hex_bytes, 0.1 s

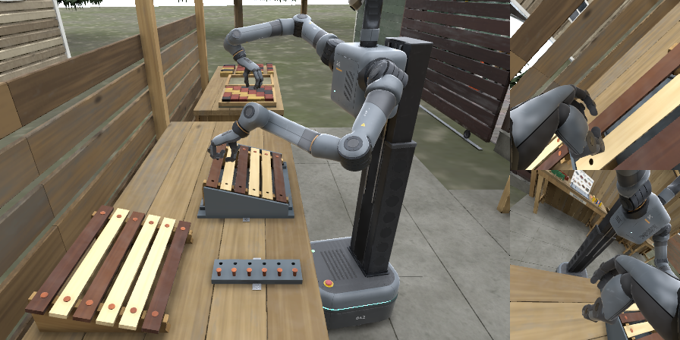R -15 411 1680, 0 100 -1, 87 -1 -49, 43, tips 17 17 124, 26 77 125, 6 76 125, -15 77 121. L -127 548 1107, -11 99 -5, 99 10 -9, 10, tips 17 -27 108, 26 -65 109, 6 -44 75, -13 -40 66. Base. Camera 702, 0 47 88, 100 1 0

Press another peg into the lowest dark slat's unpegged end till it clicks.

8008008008008008008E18008008008008008008008008008008008006CD81D8117F1803760E26800800800800800800800800800800800800800800800
